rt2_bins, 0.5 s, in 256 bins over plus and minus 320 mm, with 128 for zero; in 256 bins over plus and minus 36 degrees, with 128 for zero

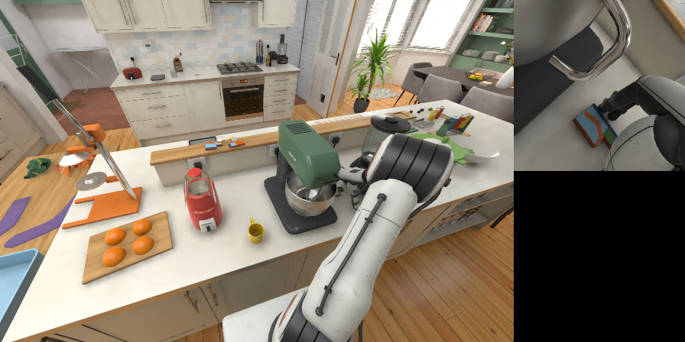R 509 -464 23, 1 -13 -99, 99 15 -1, 136, tips 21 -16 175, 34 149 177, 9 149 178, -14 57 94, -30 55 85. Base. Head -17 41. Camera 22 129 742, 72 -22 -66, -30 -95 0

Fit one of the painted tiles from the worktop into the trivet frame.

0 112 127 128 133 129 123 0 128 128 128 128 128 128 128 128 128 128 128 128 128 128 128 128 128 128 128 128
